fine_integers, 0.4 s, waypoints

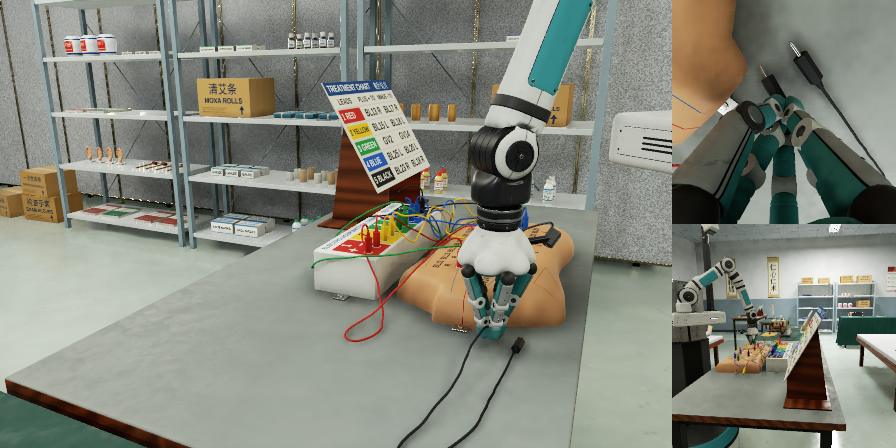R 97 456 38, 2 -1 -100, -64 77 -2, 5, tips 0 -10 150, 8 -2 151, 5 9 152, -7 10 152, -2 1 148. Base. Camera -521 894 395, 92 -30 -27, -31 -95 -1
9694,45580,3799,-10640,29455,-298,535,0,-1009,14993,800,-173,15088,505,892,15159,-675,954,15224,-241,64,14839,0,0,0

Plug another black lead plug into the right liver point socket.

9710,45576,5796,-10648,29475,-237,0,0,289,14338,-648,263,14377,-440,-634,14337,462,-670,14315,768,273,14334,-7,18,1
